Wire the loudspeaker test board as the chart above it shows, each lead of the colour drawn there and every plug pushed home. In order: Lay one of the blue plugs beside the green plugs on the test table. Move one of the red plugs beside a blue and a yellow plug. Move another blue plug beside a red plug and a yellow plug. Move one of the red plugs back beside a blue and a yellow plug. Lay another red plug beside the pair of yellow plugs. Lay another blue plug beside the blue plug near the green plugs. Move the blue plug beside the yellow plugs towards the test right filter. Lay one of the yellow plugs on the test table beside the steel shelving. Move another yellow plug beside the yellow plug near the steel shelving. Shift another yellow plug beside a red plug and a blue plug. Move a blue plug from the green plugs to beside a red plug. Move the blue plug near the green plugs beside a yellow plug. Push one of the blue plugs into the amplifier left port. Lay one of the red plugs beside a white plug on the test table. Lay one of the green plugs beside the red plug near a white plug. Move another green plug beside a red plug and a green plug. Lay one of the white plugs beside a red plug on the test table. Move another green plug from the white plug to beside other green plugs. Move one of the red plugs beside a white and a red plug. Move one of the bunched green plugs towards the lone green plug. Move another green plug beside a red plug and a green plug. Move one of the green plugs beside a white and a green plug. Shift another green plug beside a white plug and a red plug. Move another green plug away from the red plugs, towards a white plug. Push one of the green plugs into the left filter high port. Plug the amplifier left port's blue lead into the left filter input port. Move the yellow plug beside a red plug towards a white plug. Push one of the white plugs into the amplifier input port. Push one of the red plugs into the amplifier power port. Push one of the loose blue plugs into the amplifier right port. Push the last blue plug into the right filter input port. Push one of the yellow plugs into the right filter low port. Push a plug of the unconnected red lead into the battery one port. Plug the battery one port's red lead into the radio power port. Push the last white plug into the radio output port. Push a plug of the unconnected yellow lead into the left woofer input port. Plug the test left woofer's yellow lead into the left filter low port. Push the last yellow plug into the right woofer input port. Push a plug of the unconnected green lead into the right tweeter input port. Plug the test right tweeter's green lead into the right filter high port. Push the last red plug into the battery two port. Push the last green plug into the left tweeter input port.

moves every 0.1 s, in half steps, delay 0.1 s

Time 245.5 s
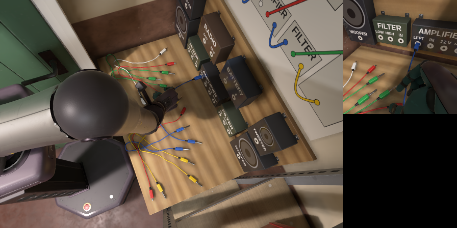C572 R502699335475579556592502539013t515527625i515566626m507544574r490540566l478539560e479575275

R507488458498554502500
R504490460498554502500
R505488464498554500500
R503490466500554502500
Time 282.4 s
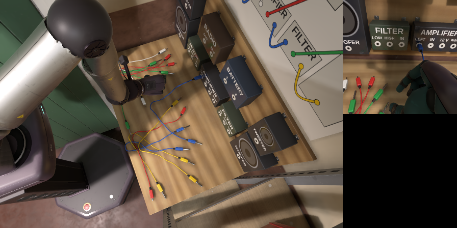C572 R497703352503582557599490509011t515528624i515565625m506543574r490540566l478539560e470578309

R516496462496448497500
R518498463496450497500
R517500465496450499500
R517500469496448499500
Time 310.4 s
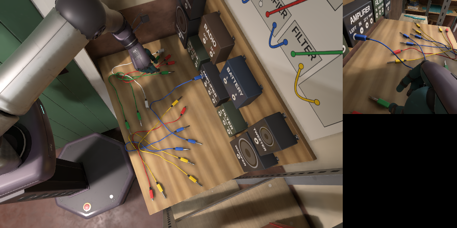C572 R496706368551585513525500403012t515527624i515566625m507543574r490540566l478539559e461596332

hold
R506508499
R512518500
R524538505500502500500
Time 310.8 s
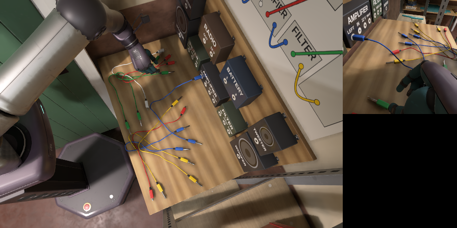C572 R496707368551585512523500403012t515527624i515566625m507543574r490540566l478539559e461597332

R529552506
R533560507500504500500
R529560506
R522552502
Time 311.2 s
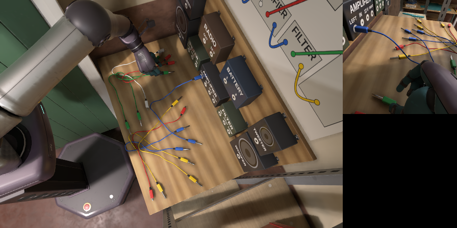C572 R501715369551585511522500402012t515527624i515566625m507543574r490540566l478539559e461604333

R512542500
R506528499
R500518498
R500508500
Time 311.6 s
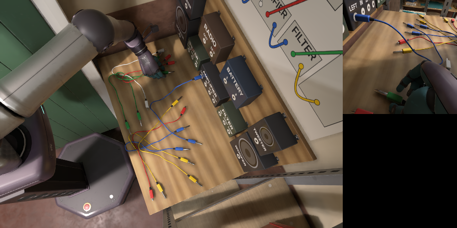C572 R503722369551585511521500402012t515527624i515566625m507543574r490540566l478539559e461612335

hold
hold
Rt499505500i500497500
hold
Rt499505500i500496500
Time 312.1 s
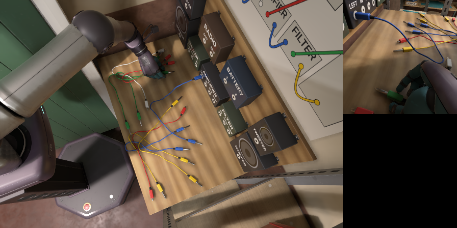C572 R503722370551585511522500402011t516528624i515565625m507543574r490540566l478539559e461613335

Rt499505500i500496500
Ri500496500
Rt499505500i500496500
Rt499505500i500496500
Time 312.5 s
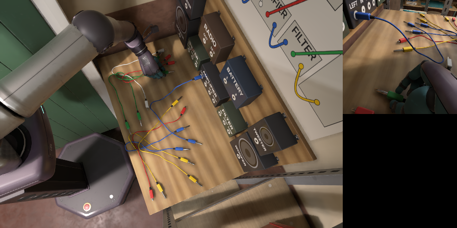C572 R503722370551585511522500402004t516533625i516560625m507543574r490540566l478539559e461613335

Rt499502499i500499500
Rt500509497i502492497m500500499r500500499
Rt501517494i503484494m500500497r500500497l501500497
Rt501522491i503480491
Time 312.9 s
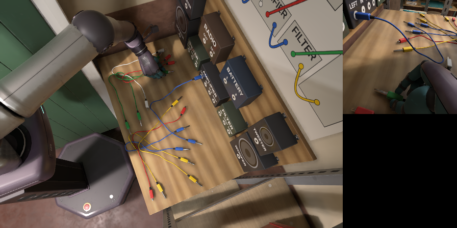C572 R503722370551585511522500402002t516534625i516559625m507543574r490540566l478539559e461613335

R499496496i503481492m500500497r500500497
R499490496t500518493i503483493m500500497r500500497l501500498
R498480498t500511497i502489497m500500497l501500498
R496470497t500509497i501491497m500500497r500500497l500500498
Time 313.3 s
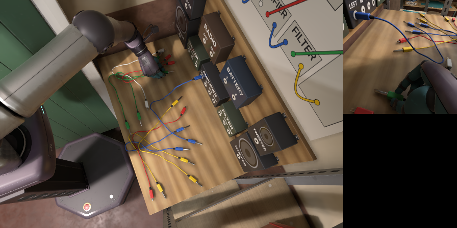C572 R503722370551585511522500402000t516536624i516558625m507543570r490540562l479539556e461613335

R495466497m500500497l500500498
R495468497m500500497r500501497l500500498
R495478497t501510497m500500497l500501498
hold
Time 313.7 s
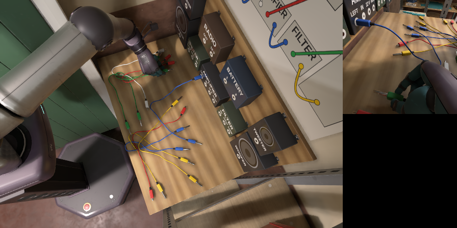C572 R503718369551585511522500402001t515535624i516558625m507544566r490540559l479539553e462609334

Rm500501498r500501498l500501499
hold
hold
R497498487500504500500m500501499r499501499l500501499
R491500474500510500500
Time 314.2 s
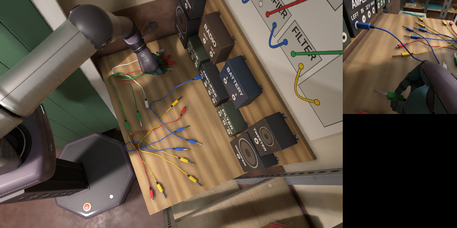C572 R503717370551585511522500402001t515535624i516558625m507545564r490541557l478541552e462608334

R479502455500518500500
R461504441502524500500
R441508439502526498500e500488498
R425512446500524498500
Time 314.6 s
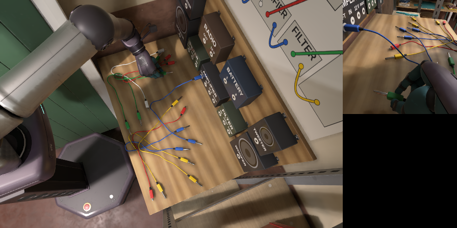C572 R500717364552585507514500401002t515535624i516558625m507546563r489542556l478542551e463607333

R426518462500516500500
R439524479500510500500
R462524488
R479520494t502507498i501493498r500501500
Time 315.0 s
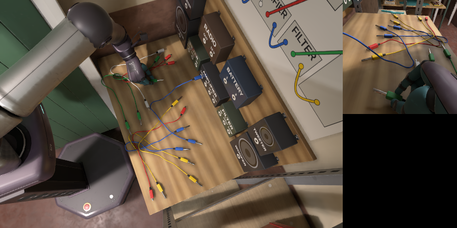C572 R489720357553585503504500400002t515535624i516558625m507546563r489542556l478542551e462606334

Rt500502499i500498499
Rt500499500i500501500r500499500
Rt499497500i499503500r500499500
Rt499495500i499505500
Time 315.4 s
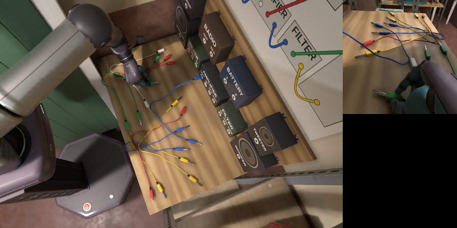C572 R487722357553585502503500400003t516534624i516559625m507546563r490543556l478542551e461608334

Rt499493500i499507500m500498503r500499504l500499504
Rm500499504r500499503l500499503
Ri500503500m500500506r500499507l501498506
Rt500497500m500500504l501499503
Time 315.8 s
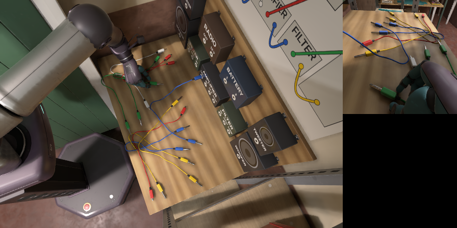C572 R487722357553585502503500400012t515528624i515566625m507544565r490541559l478541554e461608334

R500490498m499498505l500500503
R498480498m499498504r500500502l500500502
R494458499t500501500r500500502l501499502
R488440498m500500502r500500502l501499502
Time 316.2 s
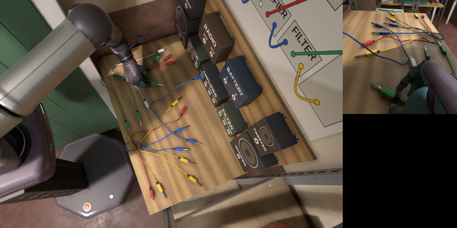C572 R487721357553585502503501400014t515525624i515567625m506543571r490540564l478540558e461607334

R486432497t500502500m500501502
R484440497
R488460498
hold
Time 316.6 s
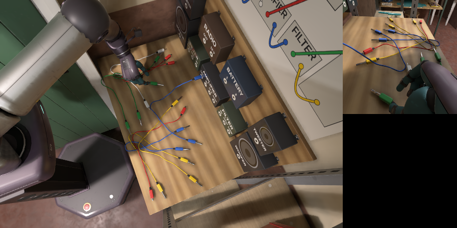C572 R485712357553585502503501400013t515527624i515567625m506543574r490540566l479539559e461599333

hold
hold
hold
R504496489500496500500
R511494478500492500500t500504499i500495499m500500499r500500499l500500499
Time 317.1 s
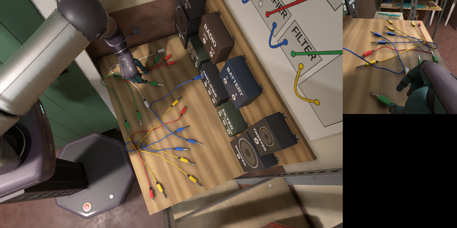C572 R484710357553585502503500400013t515527624i515567625m506543574r490540566l479539559e461597332

R523488460500482498500t500499500i499500500m500500501r500500501l501500500
R532486443501472496500t500504499i500496499m500501500r500500499l500500499
R543482431501462494500t500498500i500501500r500500501l500500501
R548480426502456492500t501503499i501496499m500500499r500500499l500501500
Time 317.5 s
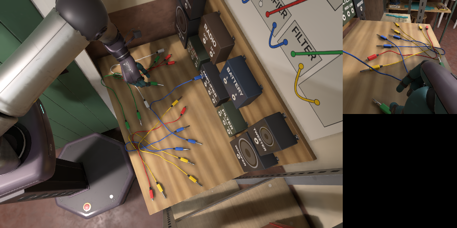C572 R487709353553584506511500401011t515529624i515565625m506543574r490540566l479539559e462594330

R550480445502452492500t501506499i501493499m500500497r500500497l500501498
R549484471501450494500t501509498i501491498l501500497
R538490514503448495500t500508498i501493498m500500497r500500497l501500497
R527494548503448495500t499493502i499507502m500500502r500500502l500500502
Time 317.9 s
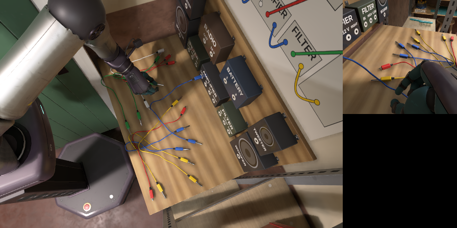C572 R496706345553582522538500408000t516536622i516557623m506544571r490540563l479539557e464586324

R513498576504448493500r500500502l500500502
R497500591504448493500
R486502599506448493500m500500502r500500502l500500501
R479502602505450495500t500499500
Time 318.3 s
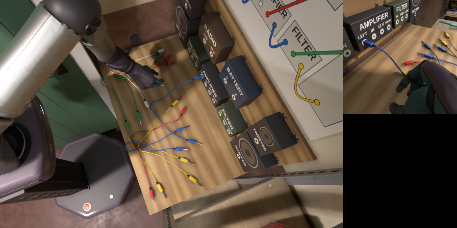C572 R498706357547580538562500422011t515528624i515565626m506544573r490540565l479539559e462585326

R478502596505452495500
R481502584505458495500
R483502564505466497500
R488500547504476499500
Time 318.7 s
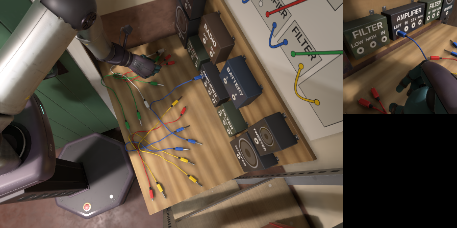C572 R495706372538578550580500440012t515528624i515565626m506544574r490540566l478539559e458586330

R492500527502486498500
hold
hold
hold
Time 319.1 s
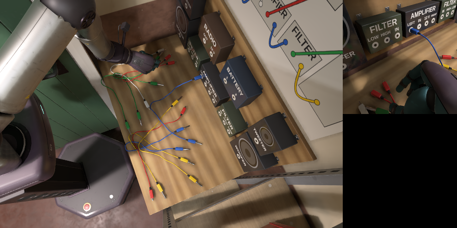C572 R493707377534577554584500446012t515528624i515565626m506544574r490540566l478539559e458587331

hold
R500504502
R500514510
R499528522
R501540533
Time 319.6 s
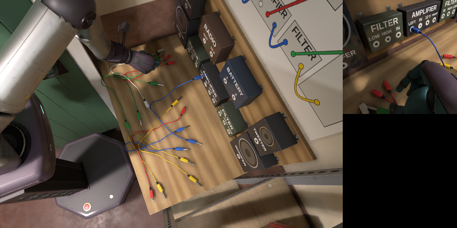C572 R494708378534577554584500446012t515528624i515565626m506544574r490540566l478539559e457588332

R503550537500498500500
R503552537
R504548529
R504542519
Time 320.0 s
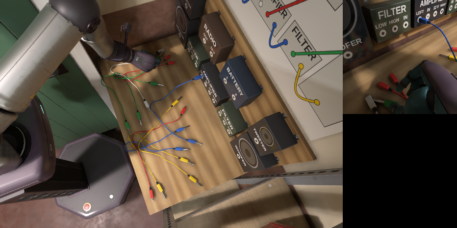C572 R494716384534577554585500447012t515528624i515565626m506544574r490540566l478539559e457596335

R504536509
R501530504
R500520502
R498514500
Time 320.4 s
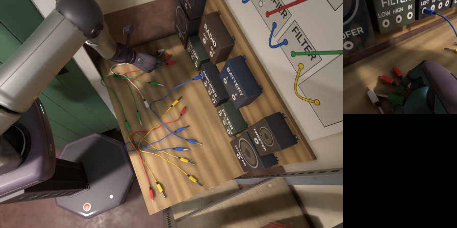C572 R495721386534577554585500447012t515528624i515565626m506544574r490540566l478539559e457602337

hold
hold
hold
Rt499505500i500494500
hold
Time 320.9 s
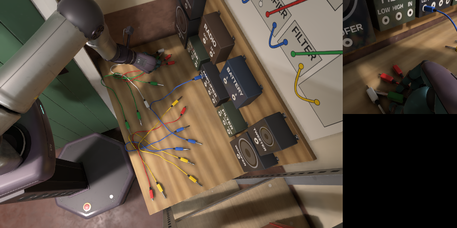C572 R495723386534577555585500447011t516528624i515565626m506544574r490540566l478539559e457604337

Ri500493500
Rt500505500i501493500
Ri501493500
Rt500502500i501495499
